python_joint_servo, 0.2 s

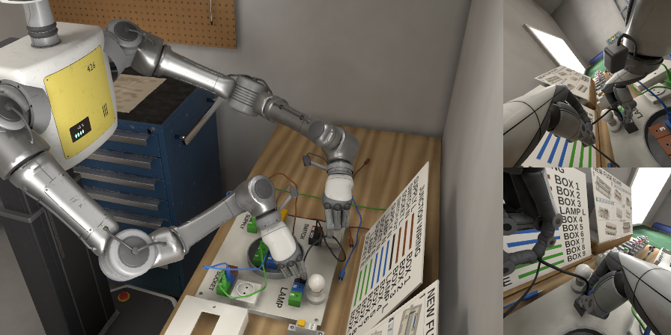R joints 44 12 -61 80 1 -96 129, 694 -28 50, 32 16 -93, 53 -85 3, 0, tips 17 38 133, 18 59 136, 7 49 67, -11 47 60. L joints 55 30 -44 71 98 -53 -51, 746 41 133, 8 -33 -94, -21 92 -34, 0, tips 19 -46 123, 19 -58 124, 7 -49 67, -11 -47 60. Torso joints 800. Base. Camera 912 -895 966, -30 77 -56, 94 35 -3
right.servo_j([0.770, 0.202, -1.071, 1.395, 0.010, -1.682, 2.245])
right.gripper.move(0.000)
right.move_thumb(0.017, 0.038, 0.133)
right.move_index(0.018, 0.059, 0.136)
right.move_middle(0.007, 0.049, 0.067)
right.move_ring(-0.011, 0.047, 0.060)
left.servo_j([0.955, 0.532, -0.764, 1.231, 1.715, -0.932, -0.893])
left.gripper.move(0.000)
left.move_thumb(0.019, -0.046, 0.123)
left.move_index(0.019, -0.058, 0.124)
left.move_middle(0.007, -0.049, 0.067)
left.move_ring(-0.011, -0.047, 0.060)
torso.move(0.800)
base.move(0.000, 0.000, 0.000)

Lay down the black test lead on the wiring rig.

right.servo_j([0.771, 0.202, -1.066, 1.400, 0.016, -1.691, 2.238])
right.move_thumb(0.018, 0.049, 0.130)
right.move_index(0.021, 0.044, 0.130)
right.move_middle(0.007, 0.049, 0.066)
right.move_ring(-0.012, 0.047, 0.059)
left.servo_j([0.955, 0.534, -0.764, 1.236, 1.714, -0.932, -0.890])
left.move_thumb(0.021, -0.063, 0.115)
left.move_index(0.022, -0.043, 0.115)
left.move_middle(0.007, -0.048, 0.068)
left.move_ring(-0.011, -0.046, 0.060)
